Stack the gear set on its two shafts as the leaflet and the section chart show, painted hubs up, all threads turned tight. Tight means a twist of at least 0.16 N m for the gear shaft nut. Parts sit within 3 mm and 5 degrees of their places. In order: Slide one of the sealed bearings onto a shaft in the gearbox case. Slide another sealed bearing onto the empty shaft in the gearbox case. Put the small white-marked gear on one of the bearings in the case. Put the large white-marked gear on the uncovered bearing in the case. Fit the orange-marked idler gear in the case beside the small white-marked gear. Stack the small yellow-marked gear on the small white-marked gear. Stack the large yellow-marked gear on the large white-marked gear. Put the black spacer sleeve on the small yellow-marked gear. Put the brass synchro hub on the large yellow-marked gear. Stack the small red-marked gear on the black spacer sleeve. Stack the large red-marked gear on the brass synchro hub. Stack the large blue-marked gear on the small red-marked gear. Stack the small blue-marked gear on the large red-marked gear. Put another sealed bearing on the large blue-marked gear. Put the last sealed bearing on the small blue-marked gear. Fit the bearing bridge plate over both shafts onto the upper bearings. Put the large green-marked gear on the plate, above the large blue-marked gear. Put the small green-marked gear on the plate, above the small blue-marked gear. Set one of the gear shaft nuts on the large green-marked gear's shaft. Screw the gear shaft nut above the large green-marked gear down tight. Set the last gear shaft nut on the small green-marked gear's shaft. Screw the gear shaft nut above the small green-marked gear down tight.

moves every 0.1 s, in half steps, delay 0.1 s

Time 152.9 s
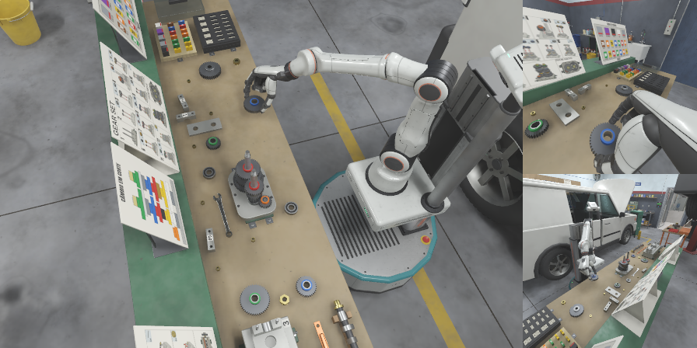C559 R495794509463588471437499578047t521519677i521613678m509563590r486560580l469559573e629712454

R517462425499516498500
R515460425499518498500
R515460425500520497500
R516458416500522497500
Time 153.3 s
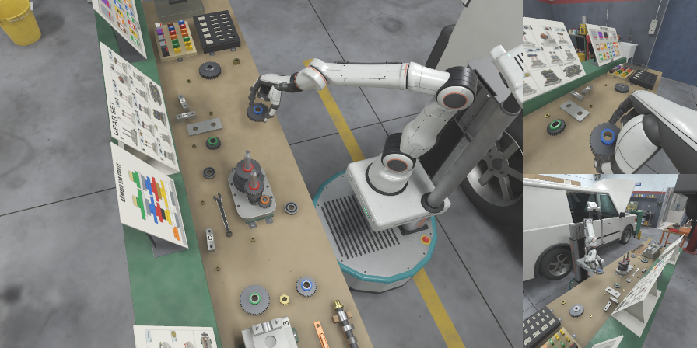C559 R499786492459588476449500586048t521519677i521613678m509564589r486560580l469559573e642713449

R517454408499526498500
R517450402499528498500
R516450401499528498500
R515452402499528498500
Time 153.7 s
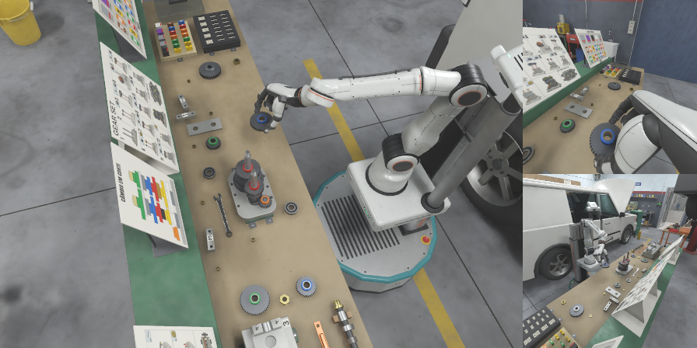C559 R502777473455588485468499595048t521519677i521613678m509564589r486560580l469559573e649714455

R514452398499530498500
R512454399498528497500
R510452400498526497500
R509454401498526497500
